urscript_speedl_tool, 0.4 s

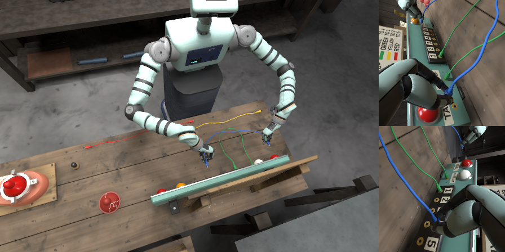R 160 1005 283, 6 87 -49, 100 -2 9, 2, tips 11 28 105, 14 48 106, 6 37 54. L 483 1005 392, 25 87 -43, 85 2 53, 1, tips 11 -30 105, 14 -49 105, 5 -37 54. Base. Camera 1128, 7 91 42, 100 -8 0

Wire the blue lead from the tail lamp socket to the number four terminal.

speedl(in_tool([-0.008, 0.055, 0.088, -0.26, 0.00, -0.40]), a=5) # right
rq_move(255) # right
set_thumb([0.002, 0.001, 0.000]) # right
set_index([0.000, 0.000, 0.000]) # right
set_middle([0.000, 0.000, 0.000]) # right
speedl(in_tool([-0.015, -0.028, 0.090, 0.26, -0.01, 0.42]), a=5) # left
rq_move(255) # left
set_thumb([-0.001, -0.003, -0.002]) # left
set_index([0.000, 0.006, -0.003]) # left
set_middle([0.000, -0.003, -0.002]) # left
set_base([0.000, 0.000, 0.000])
